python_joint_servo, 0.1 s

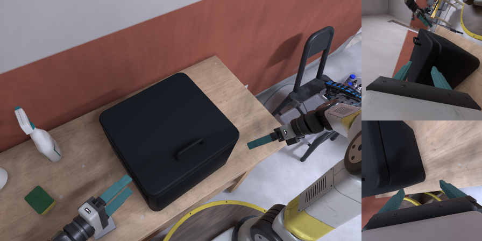R joints -5 1 -64 130 33 65 106, 342 -333 1040, 34 52 -79, 1 -84 -55, 110. L joints 34 8 -8 134 61 86 -53, 419 156 1134, 32 -92 -23, -16 18 -97, 62. Camera 168 159 1877, 42 -30 -86, -53 -84 4
right.servo_j([-0.088, 0.009, -1.124, 2.261, 0.580, 1.131, 1.853])
right.gripper.move(0.110)
left.servo_j([0.585, 0.132, -0.143, 2.335, 1.061, 1.507, -0.922])
left.gripper.move(0.062)

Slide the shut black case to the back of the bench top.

left.servo_j([0.568, 0.112, -0.144, 2.348, 1.090, 1.421, -0.819])
left.gripper.move(0.102)
